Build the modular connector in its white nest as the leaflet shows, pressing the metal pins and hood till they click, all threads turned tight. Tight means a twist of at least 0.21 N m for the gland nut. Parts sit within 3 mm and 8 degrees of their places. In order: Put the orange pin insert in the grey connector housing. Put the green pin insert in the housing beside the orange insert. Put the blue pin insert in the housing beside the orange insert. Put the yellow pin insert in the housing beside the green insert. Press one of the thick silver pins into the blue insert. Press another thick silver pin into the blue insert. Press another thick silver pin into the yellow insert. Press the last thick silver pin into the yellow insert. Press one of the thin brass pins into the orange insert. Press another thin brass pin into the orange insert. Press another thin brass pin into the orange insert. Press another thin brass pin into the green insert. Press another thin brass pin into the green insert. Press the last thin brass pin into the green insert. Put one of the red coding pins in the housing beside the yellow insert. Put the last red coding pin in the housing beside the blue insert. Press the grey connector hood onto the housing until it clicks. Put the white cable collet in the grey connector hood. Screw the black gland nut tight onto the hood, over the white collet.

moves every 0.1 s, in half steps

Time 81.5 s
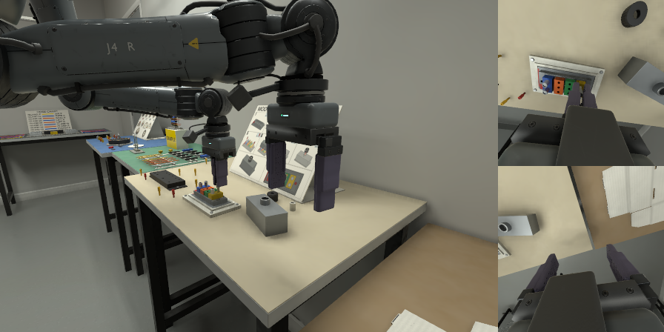C515 R514535335500600500550500413094e426489318 L476556411500600500561500421009e387492422

hold
hold
hold
L500508500
L500514500
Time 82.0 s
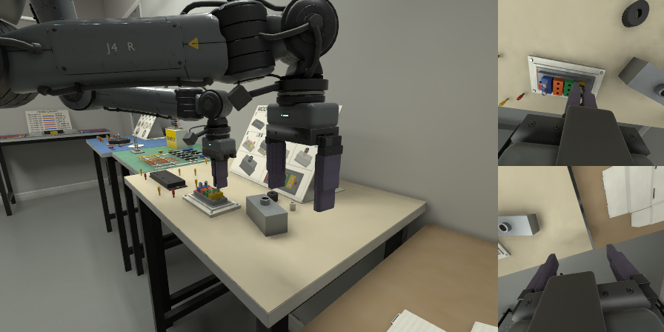C515 R514535335500600500550500413094e426489318 L476557411500600500561500421009e387492422

L498516501
L498516501
L498518501
L498520501
hold
hold
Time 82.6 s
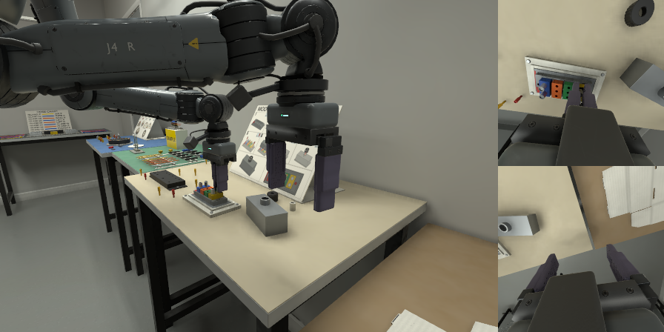C515 R514535335500600500550500413094e426489318 L476559411500600500561500421009e388491423

L498506501502500499510
L498500501502500499505
L500498500
L500498500500500500500
hold
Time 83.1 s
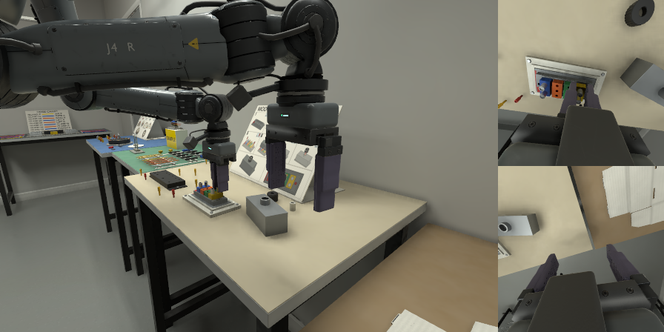C515 R514535335500600500550500413094e426489318 L476559411500600500561500421015e388492423

hold
L500500500
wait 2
L501480502500500500506
L496462507
L479464535
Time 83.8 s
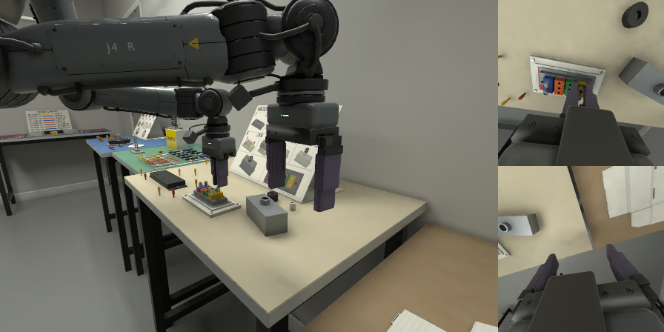C515 R514535335500600500550500413094e426489318 L476555412500600500561500421014e387492422

L461476567
L449488585
L448496589
L450500589
L450502589e476500488
